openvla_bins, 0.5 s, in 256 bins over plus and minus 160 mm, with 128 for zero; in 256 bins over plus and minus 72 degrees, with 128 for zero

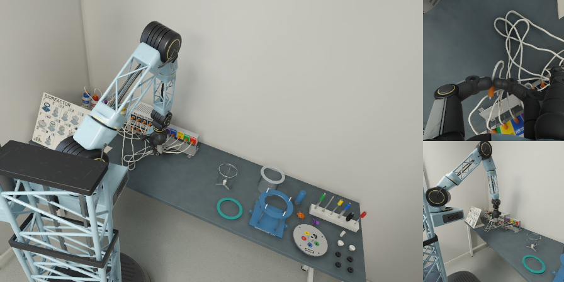R -332 51 1591, -29 65 70, -53 -72 44, 0, tips 0 -14 157, 30 118 163, 0 9 159, -30 117 163. Base. Camera 2015, 17 -76 -62

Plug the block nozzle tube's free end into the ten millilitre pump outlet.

103 71 173 144 99 104 0 128 128 128 128 128 128 128 127 128 128 128 128 128 128 128
